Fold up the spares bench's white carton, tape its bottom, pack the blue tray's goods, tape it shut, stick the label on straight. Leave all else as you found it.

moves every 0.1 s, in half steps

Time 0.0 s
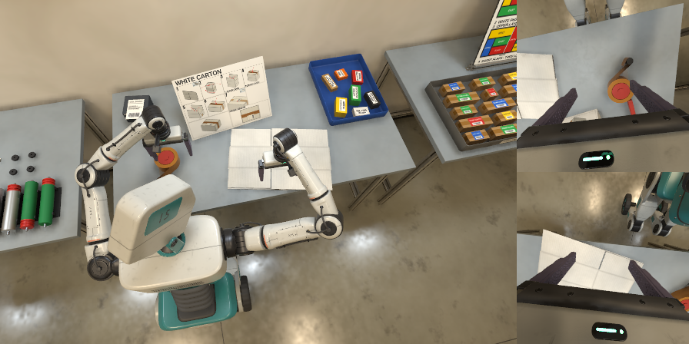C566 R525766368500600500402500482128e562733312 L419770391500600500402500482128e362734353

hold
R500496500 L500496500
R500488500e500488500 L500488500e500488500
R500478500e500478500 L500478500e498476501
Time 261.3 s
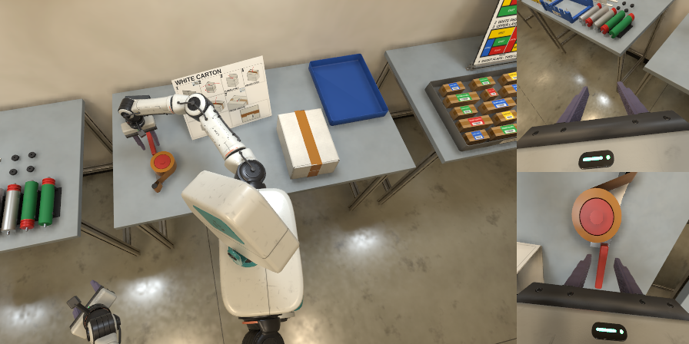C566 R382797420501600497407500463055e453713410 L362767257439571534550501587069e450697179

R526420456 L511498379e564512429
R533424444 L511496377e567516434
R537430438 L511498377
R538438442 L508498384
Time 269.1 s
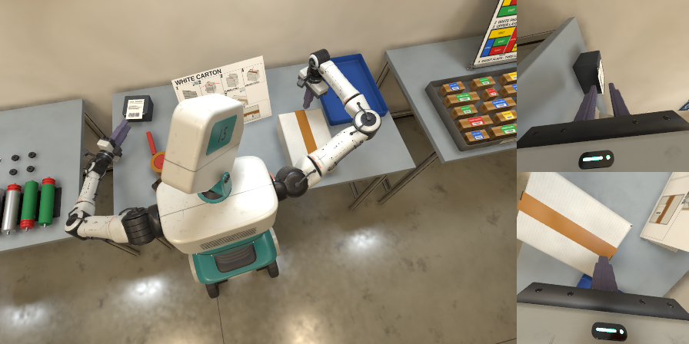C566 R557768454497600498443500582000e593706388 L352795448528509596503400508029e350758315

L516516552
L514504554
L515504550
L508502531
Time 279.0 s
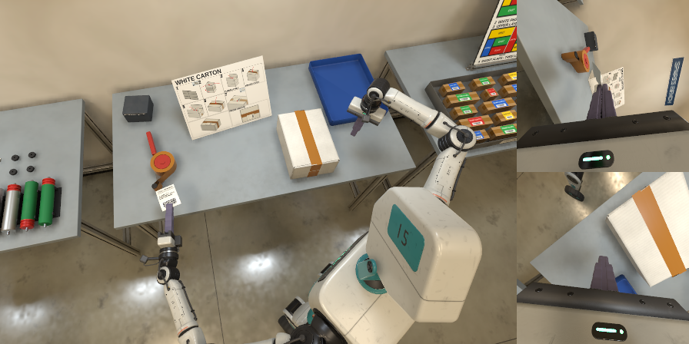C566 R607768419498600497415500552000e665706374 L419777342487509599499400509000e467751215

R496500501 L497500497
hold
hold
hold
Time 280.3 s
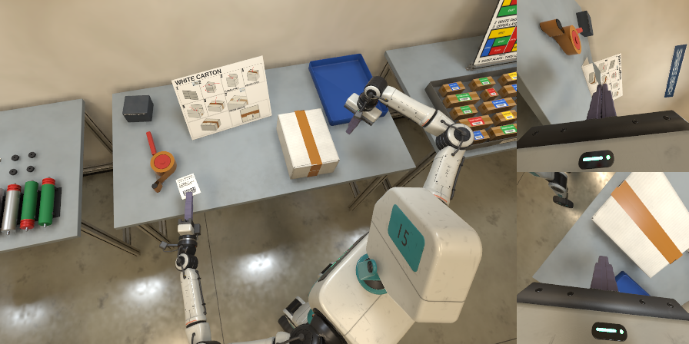C566 R600767421494600499428496570000e662704375 L440774354493508599500400508000e469754217

R466494513502526506500 L584486550502504499500
R466492513502526506500 L582486551502504499500
R464492512500526506500 L584488550502506499500
R462492512500526506500 L584488550500506500500
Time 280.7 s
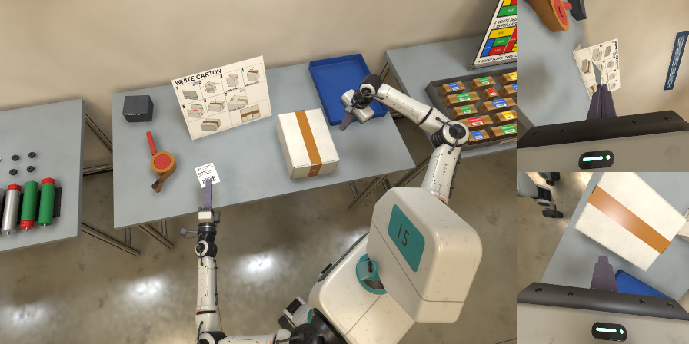C566 R592765424489599501444494583000e658703376 L458771365496507600500400507000e471758224

R460492513500526506500 L584486550500504500500
R460492513500526506500 L584486550502504499500
R462492514500526506500 L583486548502506499500
R462492514500526508500e478486504 L583486548
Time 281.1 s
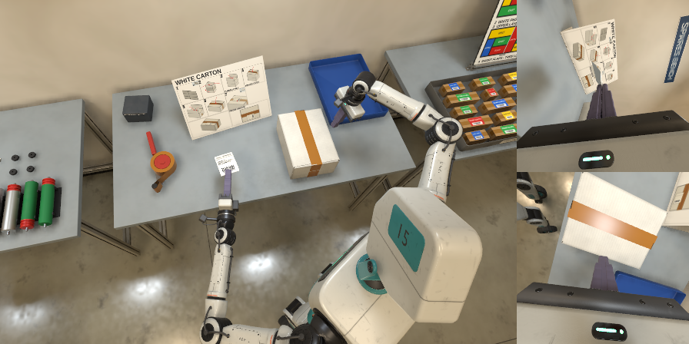C566 R584764427485599502462492592000e652701378 L477768376500506600500400506000e473762234

R460492513498526509500 L583486548500504500500
R460490515498528507500 L585486548500504500500
R462492514498528507500 L583486548500504500500
R462492512498526507500 L583486548500506500500
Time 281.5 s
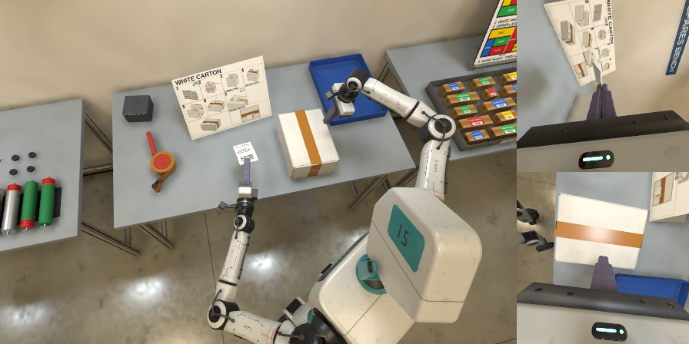C566 R575762430481598504483492598000e646699379 L496765387503506600500400506000e478765246

R464492512498524507500 L585486546
R464492512498524507500 L585488546500504500500
R466492511498524509500 L585488546500506500500
R468494511498524507500 L586486543
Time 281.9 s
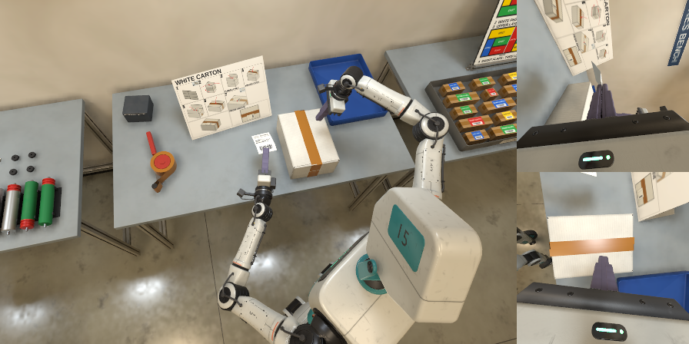C566 R567760432476597506502494600000e640698380 L515762398507506600500400506000e486766260

R472494512498522507500 L587486541500504500500
R473494509498522507500 L587486541500506500500
R475494509498520507500 L587486539500506500500
R475494509498518507500 L586486535500506500500
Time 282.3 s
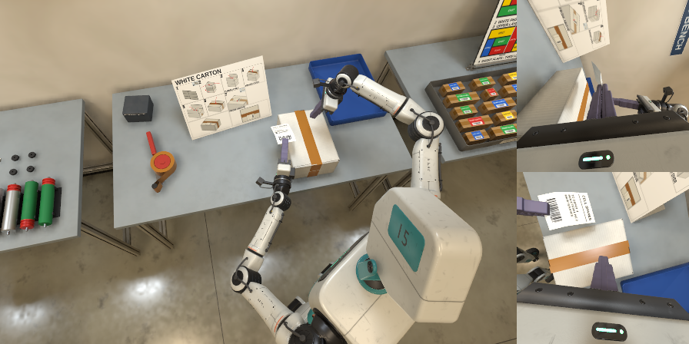C566 R561759434473596508518497598000e636698380 L532760406510505599501400505000e496766272

R479496508497518505500 L576488529
R481496505497518505500 L562490523500504500500
R488498503 L536496511
L511498503
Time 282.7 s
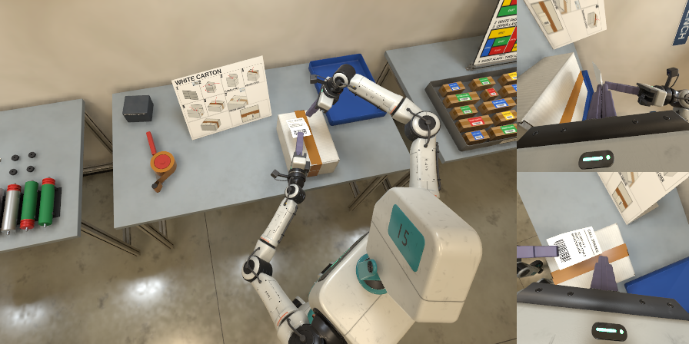C566 R557758436471595510531500595000e634697381 L548757412513505599501400505000e504766279

hold
hold
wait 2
L498500501
hold
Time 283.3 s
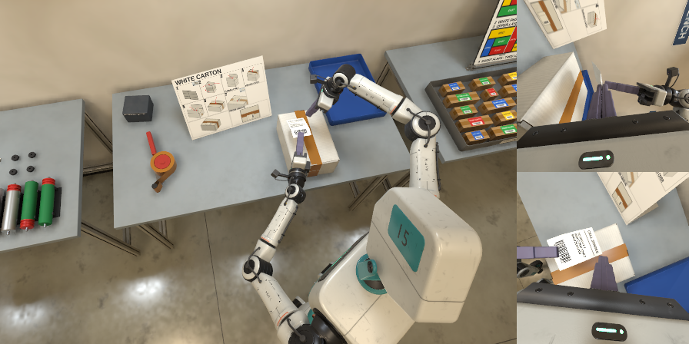C566 R557758436471595510530499595000e634697381 L547757412514505599501400505000e504766279

hold
hold
R516502512507502504500 L503532497500498500500
R529508525515502509500 L505560497498496501500
R523518539522500511500 L501560504500498500500
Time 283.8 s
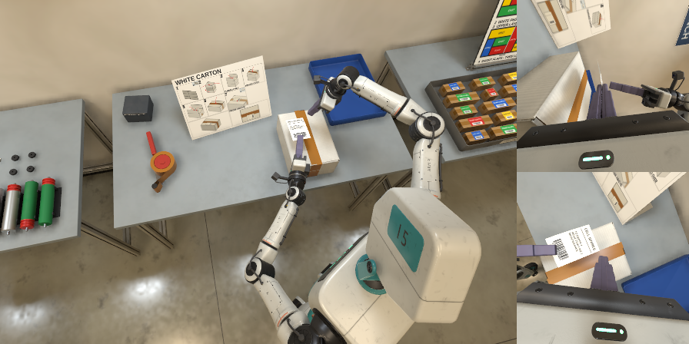C566 R560759439468594515531495595000e640699380 L548764411512506599501400506000e508770277

R502528545525500510500 L495546514
R466534519509502504500 L492546510
R436530486491500496500e432498510 L498546501500502500500
R429520465483500492500e419490505 L499536496
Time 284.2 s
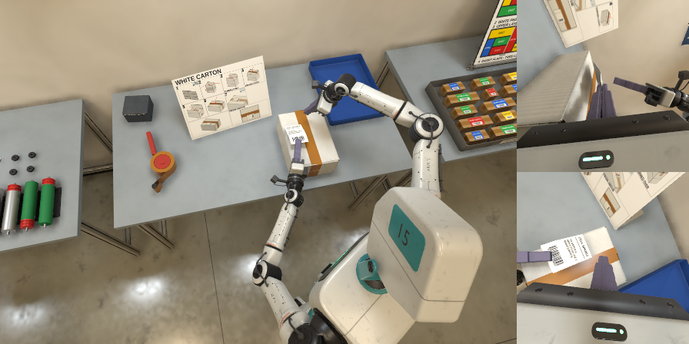C566 R554765443465591521532490594000e636701381 L547774413513505599501400505000e513774276

R441514456483500492500 L498526494
R454510459486500493500 L502522493
R465508464488500495500 L501518496
R480504478493500498500 L499512498
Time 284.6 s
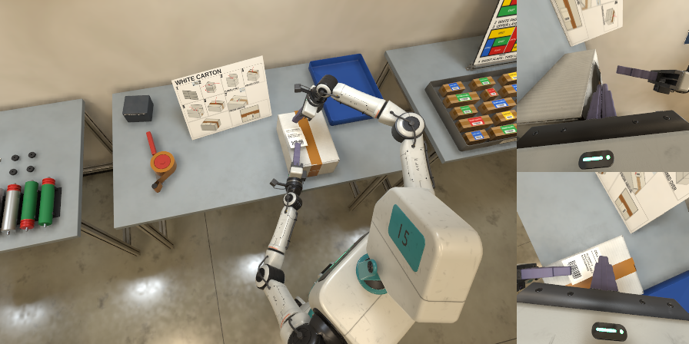C566 R543768434470595511531499595000e623700382 L547779412513505599501400505000e516777273

R494502493
hold
hold
R500538500
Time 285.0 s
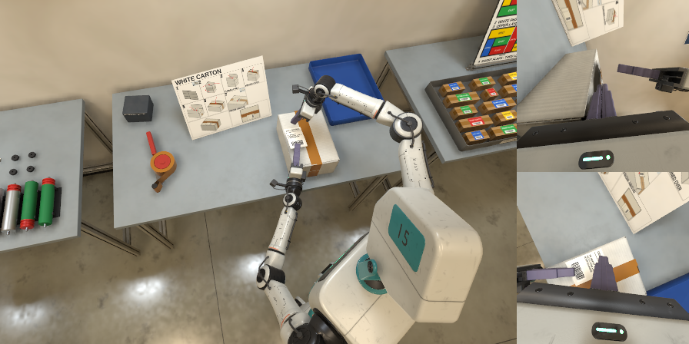C566 R542768433471595510531500595000e622700382 L547780412513505599501400505000e516777273

R500574500
R501572502
R501548502
R500522500
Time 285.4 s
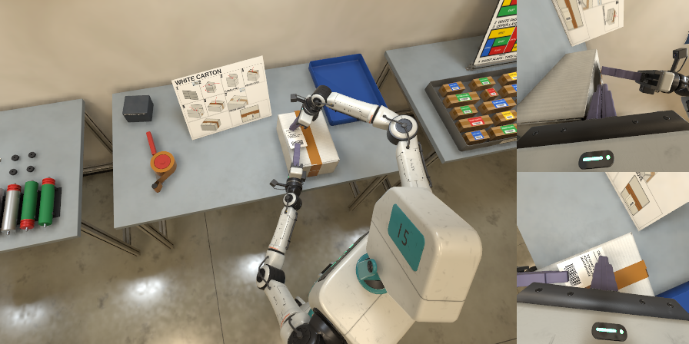C566 R542782433471595510531500595000e622706383 L547780412513505599501400505000e516777273

hold
R500500500
hold
hold
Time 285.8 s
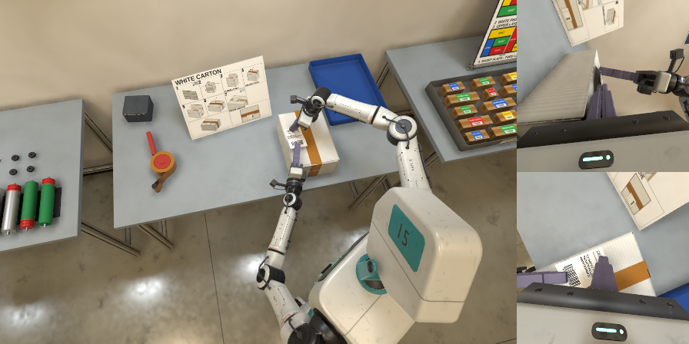C566 R542783433471595510531500595000e622707383 L547780412513505599501400505000e516777273

R500504500
R500506500
R500506500
R500508500
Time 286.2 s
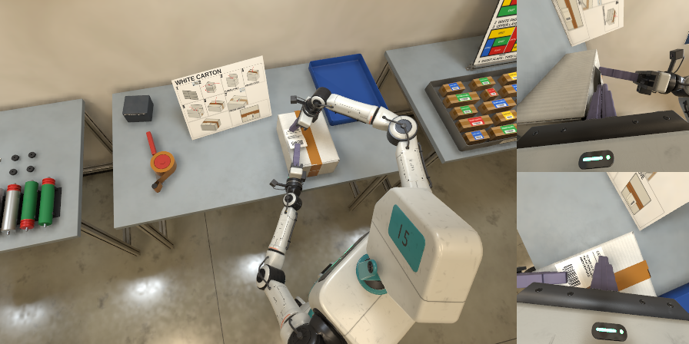C566 R542783433470595510531500595000e622707383 L547780412513506599501400505000e516777273

hold
R500510500
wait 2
L500500500500500500514
R500512500 L500500500500500500509
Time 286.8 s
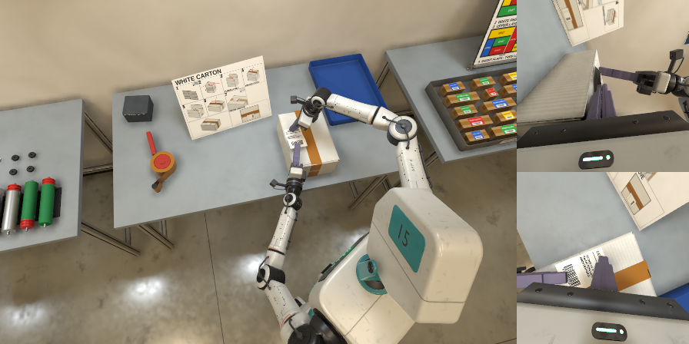C566 R542783433470595510531500595000e622707383 L547780412513506599501400505000e516777273

hold
R500510500
hold
hold
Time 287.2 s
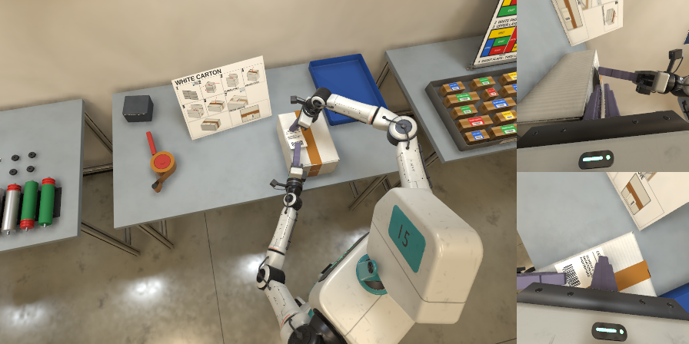C566 R542783433470595510531499595000e622707383 L547779412513505599501400505008e516777273

hold
hold
L497502490
L494500469
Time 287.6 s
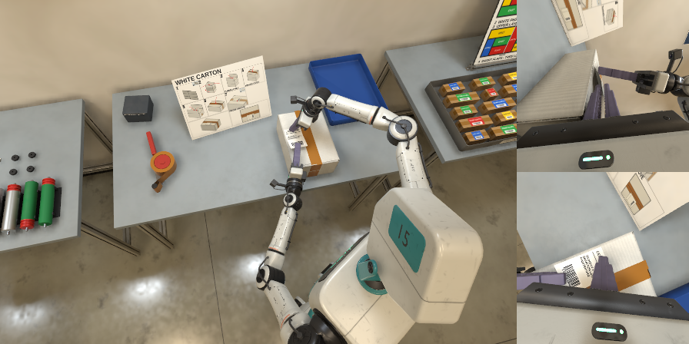C566 R542783433470595510531500595000e622707383 L547779411513505599501400505008e516777273

L493500452
L493500450
L494478456
L494440460
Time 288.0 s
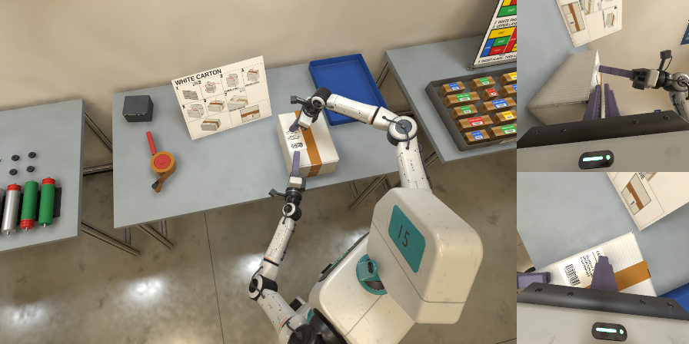C566 R542783433470595510531500595000e622707383 L546779401513506599501400506008e508780264

L497434472
L499466490
R501512502
hold
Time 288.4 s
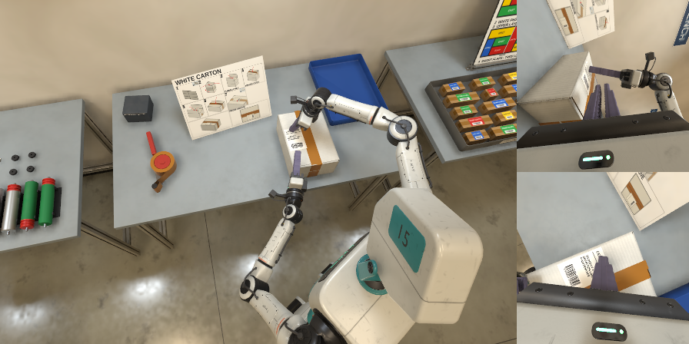C566 R542783433470595510531500595000e622707383 L545769396513506599501400506008e502777264

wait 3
L501502502
hold
hold
R503496495498498499500
R504484484
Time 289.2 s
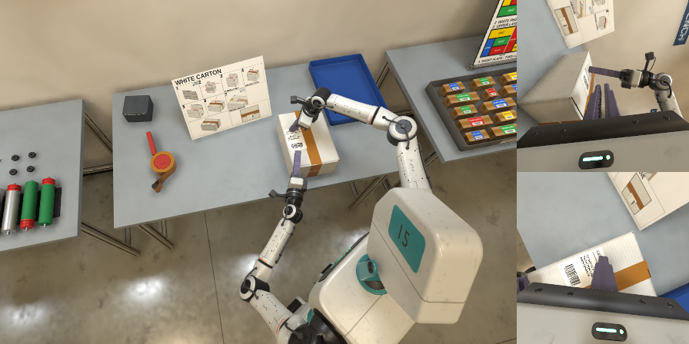C566 R542783432471595509531500595000e622707383 L545769396513505599501400505008e502777264

R507482463 L501500502
R512492445
R511506456 L500500500
R505516478
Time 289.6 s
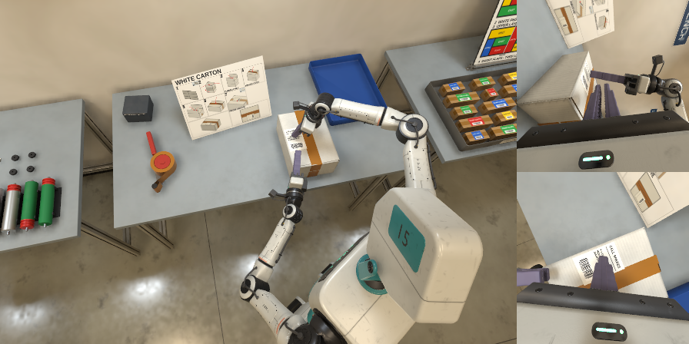C566 R544781423471595509531500595000e629704382 L545769397513505599501400505008e502777264

R502518493
R502514499
R500508500
R500506500
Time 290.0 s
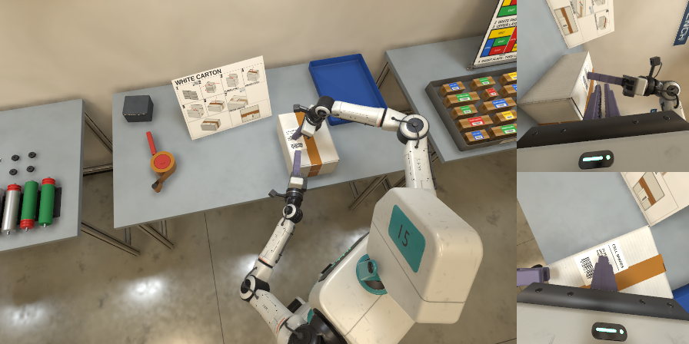C566 R545783423470595509531500595000e630704383 L545769397513505599501400505008e502777264

R501494496
R503482487
R509482464
R514494444
